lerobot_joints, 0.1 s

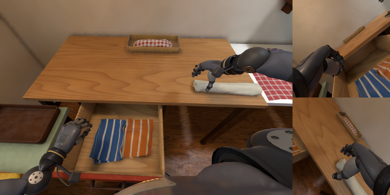R joints 46 101 -58 130 66 -42 37, 422 -385 981, 4 1 -100, 99 11 4, 79, tips 15 0 124, 21 94 125, 4 94 125, -13 94 121, -27 94 107. L joints 55 71 -112 132 -60 -43 117, 403 152 879, 53 -34 -78, -66 42 -63, 4, tips 15 -38 124, 21 -57 125, 4 -58 125, -12 -58 121, -27 -60 109. Torso joints 705. Base. Head -18 54. Camera 120 -23 1406, 56 -18 -81, -31 -95 0
{"right_j1.pos": 46.3, "right_j2.pos": 100.9, "right_j3.pos": -58.0, "right_j4.pos": 129.6, "right_j5.pos": 65.8, "right_j6.pos": -42.1, "right_j7.pos": 36.9, "right_grip.pos": 82, "right_thumb_x.pos": 15.0, "right_thumb_y.pos": -0.2, "right_thumb_z.pos": 124.5, "right_index_x.pos": 21.3, "right_index_y.pos": 93.8, "right_index_z.pos": 125.3, "right_middle_x.pos": 3.5, "right_middle_y.pos": 94.0, "right_middle_z.pos": 125.2, "right_ring_x.pos": -13.0, "right_ring_y.pos": 94.1, "right_ring_z.pos": 121.3, "right_little_x.pos": -27.2, "right_little_y.pos": 94.2, "right_little_z.pos": 107.3, "left_j1.pos": 55.2, "left_j2.pos": 70.9, "left_j3.pos": -112.0, "left_j4.pos": 131.9, "left_j5.pos": -60.1, "left_j6.pos": -43.3, "left_j7.pos": 116.7, "left_grip.pos": 4, "left_thumb_x.pos": 15.3, "left_thumb_y.pos": -38.4, "left_thumb_z.pos": 123.6, "left_index_x.pos": 20.9, "left_index_y.pos": -56.6, "left_index_z.pos": 124.7, "left_middle_x.pos": 4.1, "left_middle_y.pos": -57.8, "left_middle_z.pos": 124.9, "left_ring_x.pos": -12.3, "left_ring_y.pos": -58.5, "left_ring_z.pos": 121.1, "left_little_x.pos": -27.5, "left_little_y.pos": -59.9, "left_little_z.pos": 109.5, "t1.pos": 704.5, "forward.pos": 0.0, "left.pos": 0.0, "turn_left.pos": 0.0, "pan.pos": -18.0, "tilt.pos": 54.0}

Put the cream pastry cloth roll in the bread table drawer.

{"right_j1.pos": 45.8, "right_j2.pos": 103.3, "right_j3.pos": -58.1, "right_j4.pos": 125.8, "right_j5.pos": 69.2, "right_j6.pos": -41.6, "right_j7.pos": 35.5, "right_grip.pos": 86, "right_thumb_x.pos": 15.0, "right_thumb_y.pos": -2.2, "right_thumb_z.pos": 124.5, "right_index_x.pos": 21.3, "right_index_y.pos": 95.8, "right_index_z.pos": 125.3, "right_middle_x.pos": 3.6, "right_middle_y.pos": 94.6, "right_middle_z.pos": 125.2, "right_ring_x.pos": -13.0, "right_ring_y.pos": 96.5, "right_ring_z.pos": 121.3, "right_little_x.pos": -27.5, "right_little_y.pos": 96.8, "right_little_z.pos": 106.5, "left_j1.pos": 49.2, "left_j2.pos": 73.6, "left_j3.pos": -112.7, "left_j4.pos": 130.1, "left_j5.pos": -81.0, "left_j6.pos": -46.2, "left_j7.pos": 129.3, "left_grip.pos": 0, "left_thumb_x.pos": 15.3, "left_thumb_y.pos": -43.4, "left_thumb_z.pos": 122.6, "left_index_x.pos": 20.9, "left_index_y.pos": -54.6, "left_index_z.pos": 124.7, "left_middle_x.pos": 4.1, "left_middle_y.pos": -56.4, "left_middle_z.pos": 125.6, "left_ring_x.pos": -12.3, "left_ring_y.pos": -57.5, "left_ring_z.pos": 121.1, "left_little_x.pos": -27.5, "left_little_y.pos": -59.5, "left_little_z.pos": 109.4, "t1.pos": 704.5, "forward.pos": 0.0, "left.pos": 0.0, "turn_left.pos": 0.0, "pan.pos": -18.0, "tilt.pos": 54.0}
